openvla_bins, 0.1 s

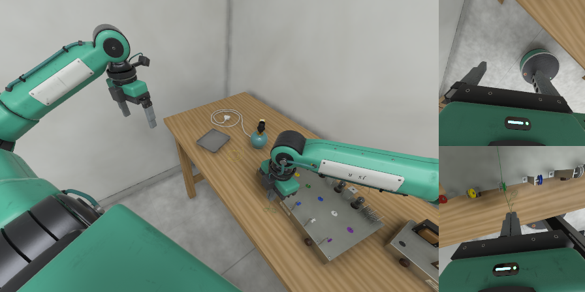R 165 160 570, 0 73 68, 41 62 -67, 0. L -253 -89 562, 0 73 68, 86 35 -38, 110. Base. Camera 604, 0 -73 -69

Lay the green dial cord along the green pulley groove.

128 128 128 128 128 128 12 128 128 128 128 128 128 255 128 128 128
